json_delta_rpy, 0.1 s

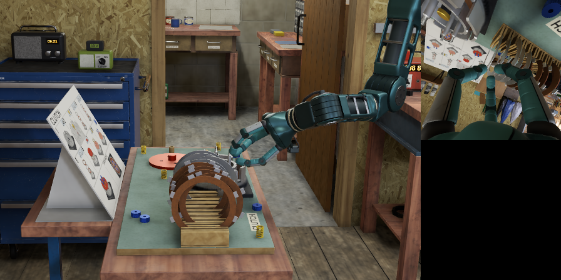R 529 205 150, 83 5 -55, -5 100 2, 17, tips 0 -17 153, 14 8 153, -14 8 153. Base. Camera 582 1654 597, 1 -96 -27, -100 -2 2

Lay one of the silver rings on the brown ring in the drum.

{"arm": {"position": {"x": 0.6, "y": 0.3, "z": 0.1}, "rotation": {"roll": -0.2, "pitch": -0.2, "yaw": 0.3}, "grip": 0.12}}
